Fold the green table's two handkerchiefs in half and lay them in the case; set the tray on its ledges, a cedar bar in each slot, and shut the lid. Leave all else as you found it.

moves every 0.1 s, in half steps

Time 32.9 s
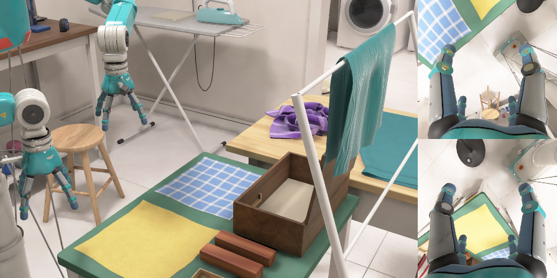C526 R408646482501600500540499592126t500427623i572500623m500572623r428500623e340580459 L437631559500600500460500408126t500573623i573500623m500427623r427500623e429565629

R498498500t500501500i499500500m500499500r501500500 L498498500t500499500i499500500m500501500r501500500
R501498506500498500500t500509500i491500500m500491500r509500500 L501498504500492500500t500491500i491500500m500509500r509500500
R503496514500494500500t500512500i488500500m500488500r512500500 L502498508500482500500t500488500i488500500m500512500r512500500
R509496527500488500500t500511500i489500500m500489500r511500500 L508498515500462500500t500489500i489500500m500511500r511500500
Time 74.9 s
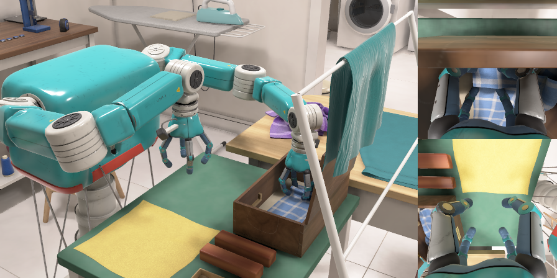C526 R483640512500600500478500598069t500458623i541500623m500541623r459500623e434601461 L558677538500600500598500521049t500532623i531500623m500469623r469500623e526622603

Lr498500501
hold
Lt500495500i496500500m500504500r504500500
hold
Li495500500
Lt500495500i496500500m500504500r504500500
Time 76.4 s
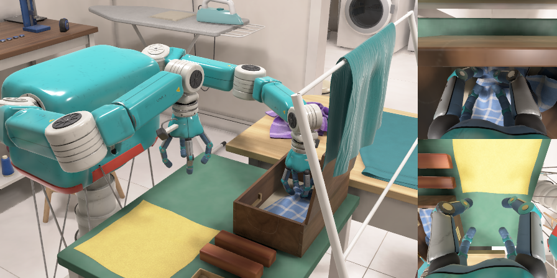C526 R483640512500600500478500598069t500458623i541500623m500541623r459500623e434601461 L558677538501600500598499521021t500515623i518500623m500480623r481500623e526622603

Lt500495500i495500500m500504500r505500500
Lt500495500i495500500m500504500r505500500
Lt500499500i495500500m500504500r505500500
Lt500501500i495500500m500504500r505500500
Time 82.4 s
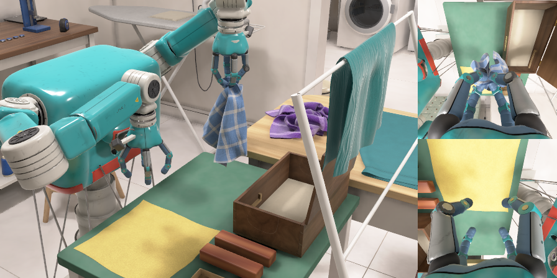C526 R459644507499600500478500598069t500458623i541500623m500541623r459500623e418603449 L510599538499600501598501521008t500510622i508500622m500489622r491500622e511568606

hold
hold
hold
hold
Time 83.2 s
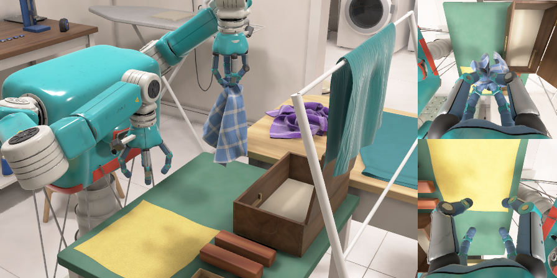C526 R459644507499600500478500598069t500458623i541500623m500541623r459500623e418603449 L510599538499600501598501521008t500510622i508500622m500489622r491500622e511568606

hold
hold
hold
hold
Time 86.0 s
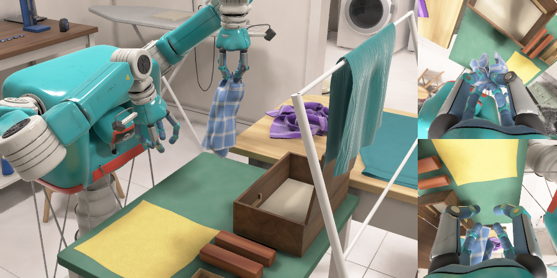C526 R469628517526595517498483598039t500473623i525500623m500526622r475500623e417598449 L512598543499600500564500423007t500510622i508500622m500489622r491500622e513566611

R520468524512516483500 L503496514500576500500i472500478e503498514
R520470524514514482500 L503496514500576500500e503498514
R518472524514514482500 L501494514500576500500e505500513
R518474524514514482500 L504496516500576500500e503500514
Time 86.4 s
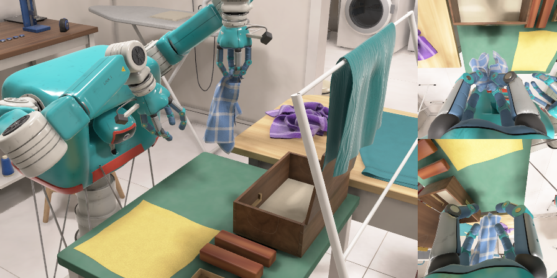C526 R474622522541588523506473596043t500472623i529500623m500529623r472500623e418597450 L513597546499600500513500401007t500510622i508500622m500489622r491500622e514566614

R520476524514514482500 L504496516500576500500e503500514
R520478522514516482500 L503496514500576502500e501496512
R520478522514516482500 L503496514500576502500e503498512
R520482524512514483500 L503496514500576500500e505502511
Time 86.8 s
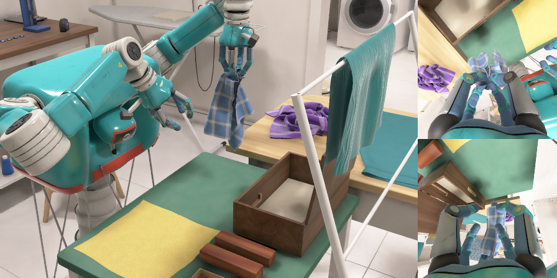C526 R478617526553581526512463592043t500472623i529500623m500529623r472500623e419596451 L514597548499600500464500407007t500510622i508500622m500489622r491500622e514566617

R521484526512514483500 L504496516500576500500e503498512
R520486524514514482500 L504494516500574500500e503498512
R515486521512514483500 L501494514500570500500e501498512
R515488519511512485500 L503496512500562500500e500496510
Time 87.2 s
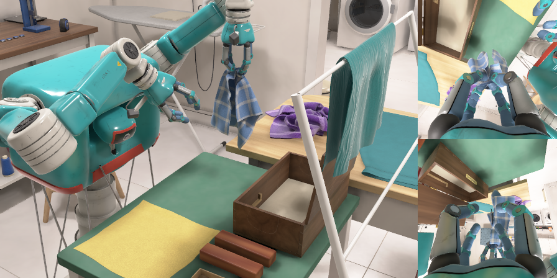C526 R483614531566570527516452586043t500472623i529500623m500529623r472500623e422597452 L515597551499600500420500440007t500510622i508500622m500489622r491500622e515566619

R513490518509510487500 L502496510500552500500e502498508
R510492514508508490500 L500498508500542500500
R506494509504506493500 L499498506500530500500
R503496505503504495500 L501496504500518500500
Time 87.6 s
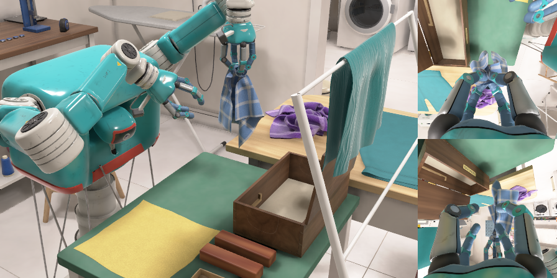C526 R487612535574562527517445582043t500472623i529500623m500529623r472500623e424597454 L516597553500600500403500475007t500510622i507500622m500489622r492500622e515566621

R501496504 L499496502
L496496501500502500500
hold
hold
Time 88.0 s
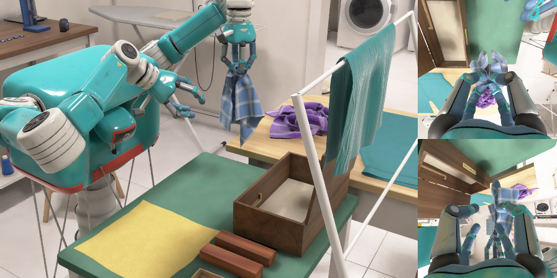C526 R487612535575561526517444581043t500472623i529500623m500529623r472500623e425597454 L516597553500600500402500478007t500510622i507500622m500489622r492500622e516566621

hold
hold
hold
hold
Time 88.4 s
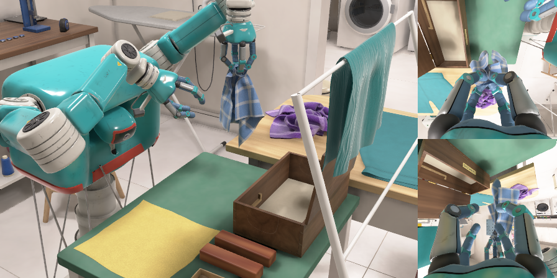C526 R487612535575561526517444581043t500472623i529500623m500529623r472500623e425597454 L516597553500600500402500478007t500510622i507500622m500489622r492500622e516566621

hold
hold
hold
hold
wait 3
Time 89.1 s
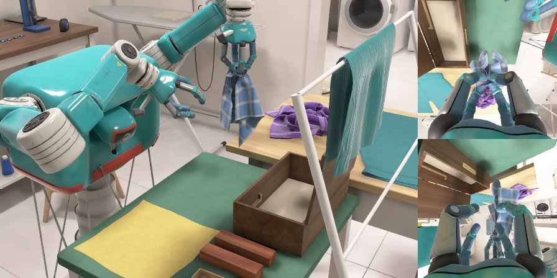C526 R487612535575561526517444581043t500472623i529500623m500529623r472500623e425597454 L516597553500600500402500478007t500510622i507500622m500489622r492500622e516566621

Rt500493500i506500500m500506500r493500500 L500498502500496500500
Rt500489500i511500500m500511500r489500500 L500498502500490500500
R499498502 L500498502500480500500
R499498502500502500500 L500496500500472498500
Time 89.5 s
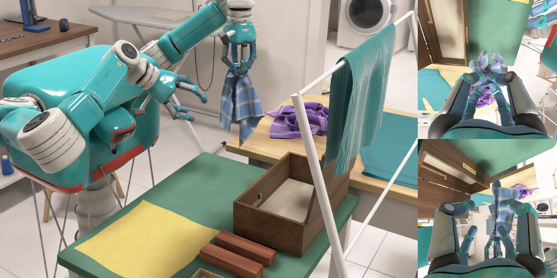C526 R487612535575561526517444581062t500462623i538500623m500538623r462500624e425597454 L516597553499600500405500468007t500510622i507500622m500489622r492500622e515566621

R499496504 L500496500500464498500
L500496502500456500500
R499498504 L502496501500448500500
R499498506500500498500 L502498501500440498500
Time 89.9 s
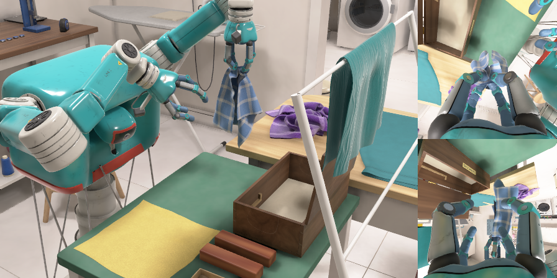C526 R487612536575561526518444581065t500461623i539500623m500539623r461500623e426597455 L517597553500600500422500437007t500510622i507500622m500489622r492500622e514565621

R498496509500502498500 L502498501500432498500e487484505
R498496509 L503496503500428500500
R500496508501502498500 L502496501500426500500
R500498508 L504498501500424498500
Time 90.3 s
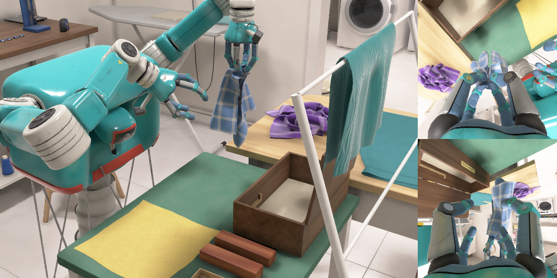C526 R487612537576560525518443580065t500461623i539500623m500539623r461500623e427596456 L518597553500600501467500406007t500510622i507500622m500489622r491500622e512562622

R500498508500502498500 L504498501500424498500
R500496510500502498500 L502496501500424500500
R499496513501504498500 L502496501500424500500e486484503
R499498513501504498500 L504496501500426498500
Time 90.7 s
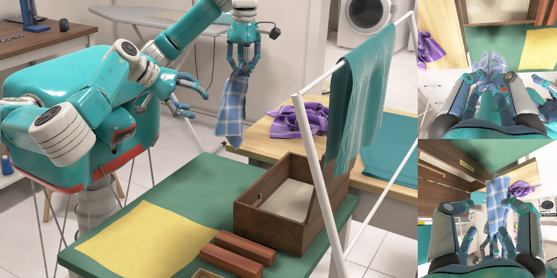C526 R488612539577559524519442579065t500461623i539500623m500539623r461500623e429596458 L519596553499600501523501403007t500510622i507500622m500489622r491500622e510559623

R499498515 L502496501500424498500
R502496516499502496500 L503498503500424498500
R501496514501504496500 L505498503500424500500
R499498515501504498500 L504496501498424500500e484486502
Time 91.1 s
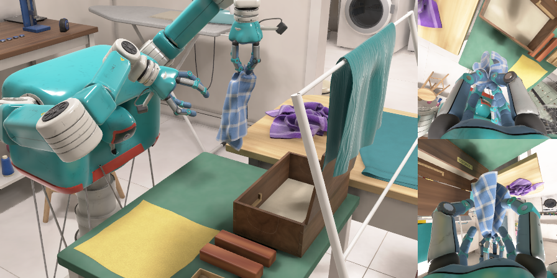C526 R488612542579557522520442579065t500461623i539500623m500539623r461500623e432595460 L520597554499600500572501431007t500510622i507500622m500489622r491500622e508557623

R500498516501504498500 L502496501498424499500
R500496516501504496500e512490516 L502496501500426498500
R502496516499504496500e513488518 L504498501500430500500
R501496514500504498500e512490516 L502498501500436500500
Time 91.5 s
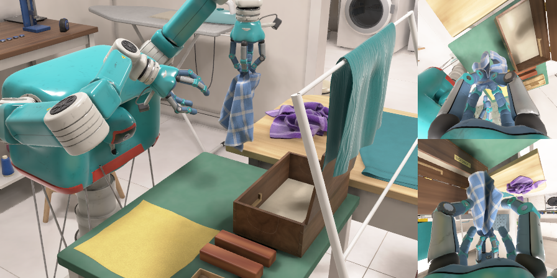C526 R489612546581555520521441578065t500461623i539500623m500539623r461500623e435593464 L521597554499600500597501477008t500510622i507500622m500489622r491500622e504554623

R501496514501504498500 L502498501500444500500
R499496513 L500496502500450498500
R498498509500502498500 L500496502500460500500
R499498506 L500496502500470500500
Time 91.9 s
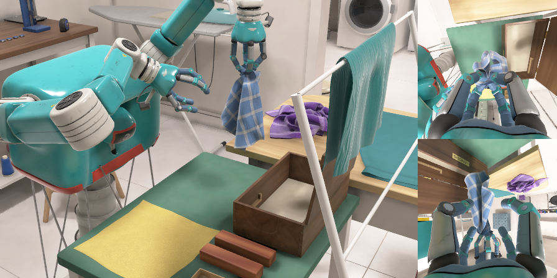C526 R489611548582554518522441577065t500461623i539500623m500539623r461500623e437592466 L522597554499600500599501512008t500510622i507500622m500489622r491500622e502552623

R499498506 L500496500500478500500
R499496504 L500498500500486500500
L499498502500492500500
R499498502
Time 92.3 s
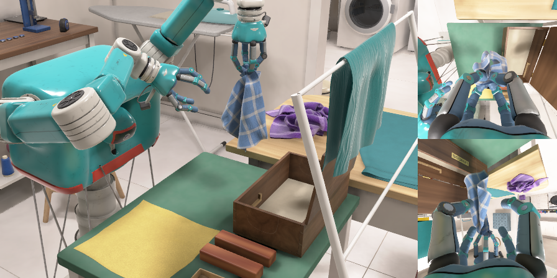C526 R489611548582554518522441577065t500461623i539500623m500539623r461500623e437592467 L522597554499600500598501521008t500510622i507500622m500489622r491500622e502552622

L498496500
hold
hold
hold
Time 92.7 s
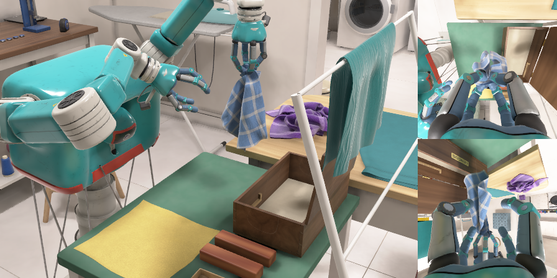C526 R489611548582554518522441577065t500461623i539500623m500539623r461500623e438592467 L522596554499600500598501521008t500510622i507500622m500489622r491500622e502552622

hold
hold
hold
hold
R504500499501498498500t500502500i498500500m500498500r502500500
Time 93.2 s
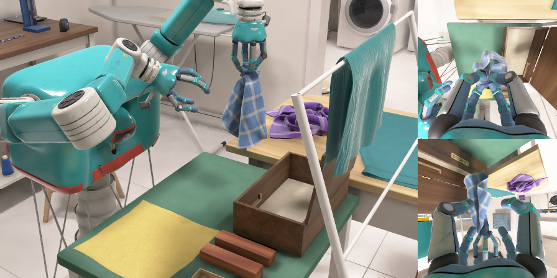C526 R489611548582554518522441577065t500461623i539500623m500539623r461500623e438592467 L522597554499600500598501521008t500510622i507500622m500489622r491500622e502552622

R510504498501494496500t500505499i492500498m500492498r508500498
R517512496502490493500t500501500i499500500m500499500r501500500
R525518494502486493500
R531522492502482491500i503500501m500503501
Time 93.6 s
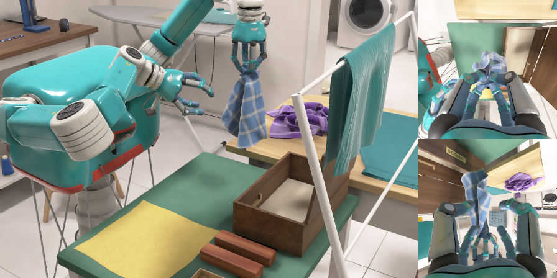C526 R493614548583550525514439578060t500463623i537500623m500537623r464500623e436598464 L522597554499600500598501521008t500510622i507500622m500489622r491500622e502552622

R535522493503480489500i501500500m500501500
R534522496504482491500
R533520498502486493500
R528516506501492496500
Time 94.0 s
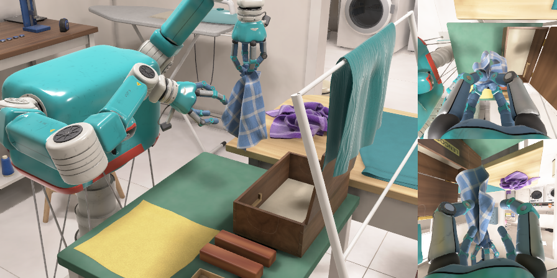C526 R501619547582544537499436577062t500462623i538500623m500538623r462500623e434607459 L522597554499600500598501521008t500510622i507500622m500489622r491500622e502552622

R525514510501496498500
R524512513
R521510511
R519508510
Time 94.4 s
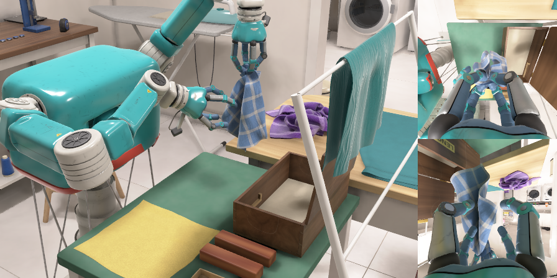C526 R507622549582543539497436577062t500462623i538500623m500538623r462500623e437611462 L522597554499600500598501521008t500510622i507500622m500489622r491500622e502552622

R515508511
R512504507
R505502505
hold
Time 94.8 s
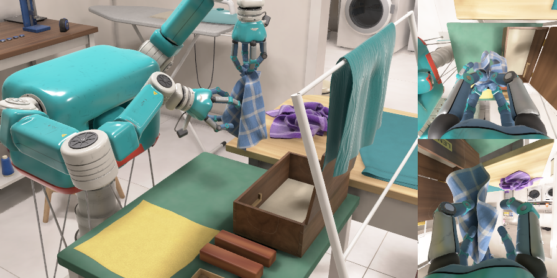C526 R510624550582543539498436577062t500462623i538500623m500538623r462500623e439612463 L522597554499600500598501521008t500510622i507500622m500489622r491500622e502552622

R500498502
hold
R498496500
hold
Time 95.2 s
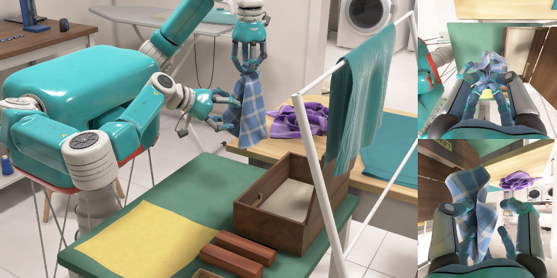C526 R510624550582543539497436577062t500462623i538500623m500538623r462500623e439612463 L522597554499600500598501521008t500510622i507500622m500489622r491500622e502552622

hold
R500498502t500502500i498500500m500498500r503500500
R503498503t500505500i495500500m500495500r505500500
R503500503r505500500
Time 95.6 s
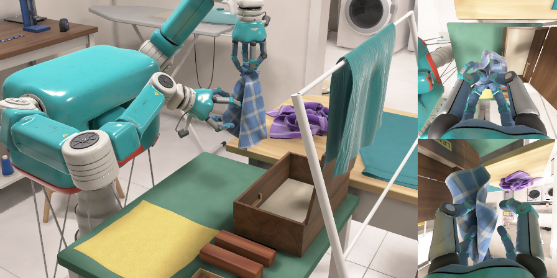C526 R510624550582543538498436577056t500465623i535500623m500535623r465500623e439612464 L522597554499600500598501521008t500510622i507500622m500489622r491500622e502552622

R503500503t500505500i495500500m500495500r506500500
Rt500505500i495500500m500495500r506500500
R500498502t500505500i495500500m500495500r506500500
R500498502t500505500i495500500m500495500r506500500
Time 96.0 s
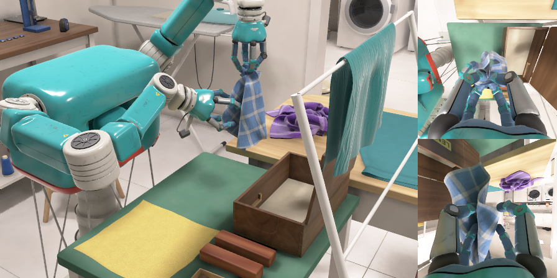C526 R511625551582543539497436577045t500471623i530500623m500530623r471500623e439613464 L522597554499600500598501521008t500510622i507500622m500489622r491500622e502552622

R501498504t500505500i495500500m500495500r506500500
Rt500505500i495500500m500495500r506500500
R500498502t500505500i495500500m500495500r506500500
Rt500505500i495500500m500495500r506500500
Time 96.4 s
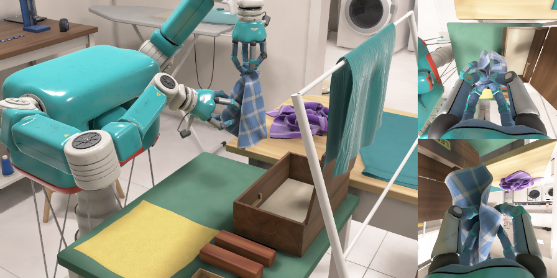C526 R511625551582543539497436577033t500477623i524500623m500524623r478500624e440613464 L522597554499600500598501521008t500510622i507500622m500489622r491500622e502552622

R500500502t500505500i495500500m500495500r506500500
Rt500505500i495500500m500495500r506500499
R500498502t500505500i495500500m500495500r506500499
Rt500505500i495500500m500495500r506500500
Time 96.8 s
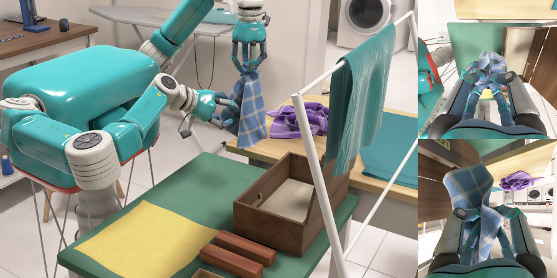C526 R512625551582543539497436577022t500483623i519500623m500519623r484500623e440613465 L522597554499600500598501521008t500510622i507500622m500489622r491500622e502552622

Rt500505500i495500500m500495500r505500500
R500498502t500505500i495500500m500495500r505500500
Rt500505500i495500500m500495500r506500500
Rt500505500i495500500m500495500r505500500
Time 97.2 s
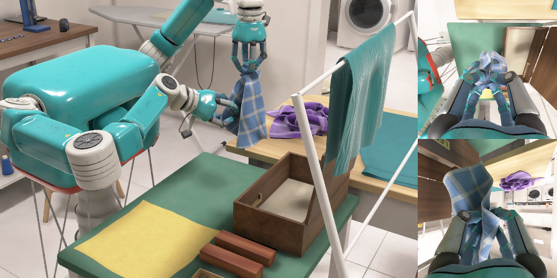C526 R512625551582543539497436577011t500489623i514500623m500513623r490500624e440613465 L522597554499600500598501521008t500510622i507500622m500489622r491500622e502552622

Rt500505500i494500500m500494500r506500500
Rt500505500i494500500m500494500r506500500
Rt500505500i494500499m500494499r507500501
Rt500506500i493500499m500492499r509500501
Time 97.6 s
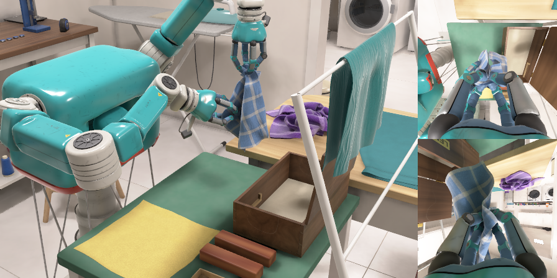C526 R512625551582543539497436577005t500492625i510500625m500511625r493500626e440613465 L522597554499600500598501521008t500510622i507500622m500489622r491500622e502552622

Rt500507499i491500500m500491499r509500499
Rt500509498i490500500m500489500
Rt500506497i489500499m500491498
Rt500511494i487500492m500486492r514500494
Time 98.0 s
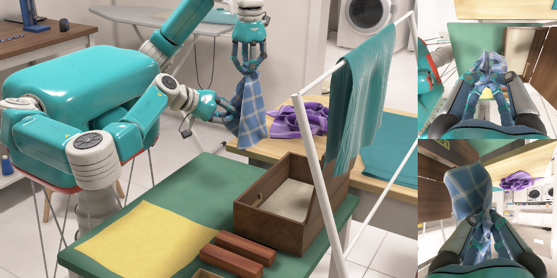C526 R512625551582543539497436577004t500493626i509500628m500510629r493500628e440613465 L522597554499600500598501521008t500510622i507500622m500489622r491500622e502552622

Rt500519489i474500483m500474483r527500485
Rt500526483i464500472m500463473r539500474
Rt500528480i461500468m500459468r543500468
Rm500460468r542500467
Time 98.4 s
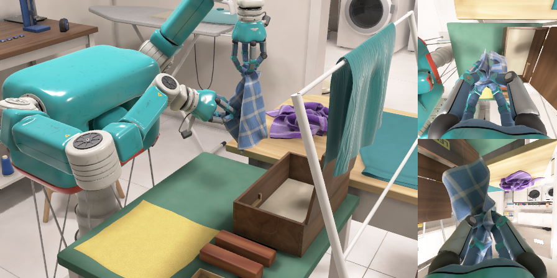C526 R512625551582543539497436577000t500495625i507500627m500509627r495500627e440613465 L522597554499600500598501521008t500510622i507500622m500489622r491500622e502552622

Ri463500469
hold
hold
hold
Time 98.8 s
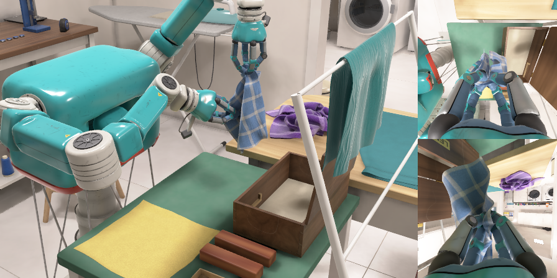C526 R512625551582543539497436577000t500495625i507500627m500509627r495500628e440613465 L522597554499600500598501521008t500510622i507500622m500489622r491500622e502552622

hold
hold
R499498502
hold
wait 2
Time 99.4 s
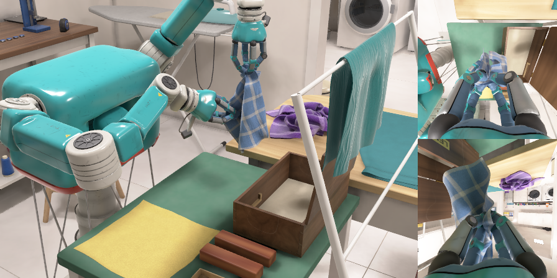C526 R512625551582543539497436577000t500495625i507500627m500509627r495500628e440613465 L522597554499600500598501521008t500510622i507500622m500489622r491500622e502552622

hold
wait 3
R498498499497498503500 L500500502
R499500494496494507500 L501504504
R499500488493490512500 L503508505
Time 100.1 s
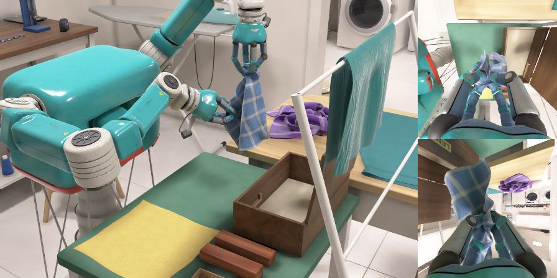C526 R512626551579547540497438578000t500495625i507500626m500509627r495500628e440612464 L522598554499600500598501521008t500510622i507500622m500489622r491500622e502552623

R498502482488486517500 L505512505
R497502478485482522500 L505516505500500498500
R498504476485480524500 L506520507
R498502476483480525500 L508522506
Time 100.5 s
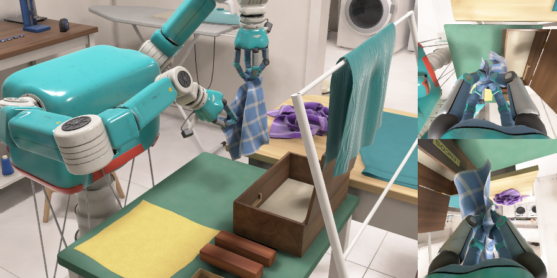C526 R512628546564563543496446584000t500495625i507500626m500509627r495500628e437604463 L524602555500600500598500521008t500510622i507500622m500489622r491500622e503553624

R499502478481480525500 L508522508
R499498478479480526500 L508522508
R497498480479480526500 L506524509
R498496482479482524500 L506524507
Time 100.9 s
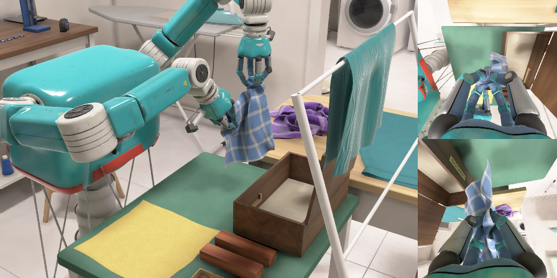C526 R511628541544580541493458591000t500495625i507500626m500509627r494500628e439598466 L526608556500600500598500521008t500510622i507500622m500489622r491500622e505554626

R498494482477482524500 L506526507e503502505
R498494484475482523500 L504526509
R500494484475482523500 L502524510
R503492485475484523500 L502524508
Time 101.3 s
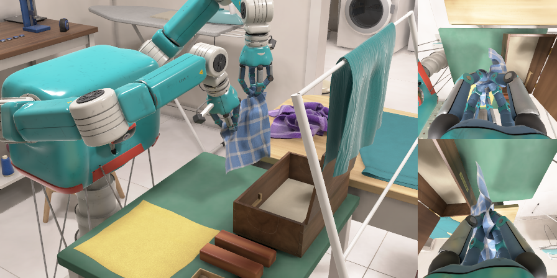C526 R511628536524592529486473595000t500496625i507500626m500509627r494500628e443594473 L527614558500600500598500521008t500510622i507500622m500489622r491500622e507555627

R503492487474488521500 L502524508
R503490489472488521500 L498522509
R504488491470490520500 L496518509
R504488493474492519500 L496516507
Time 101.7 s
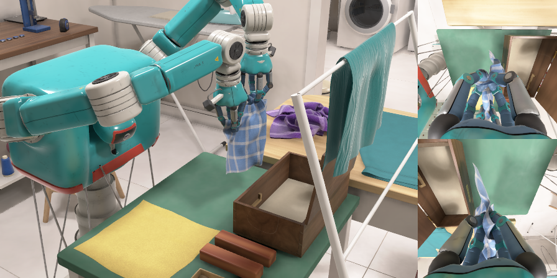C526 R512627534510599513482489598000t500496625i507500626m500509627r494500628e449589485 L527619559500600500598500521008t500510622i507500622m500489622r491500622e508556629

R504492493477494516500 L498514507
R503494495484496510500 L497510505
R500494498489496507500 L497504503
L499500502
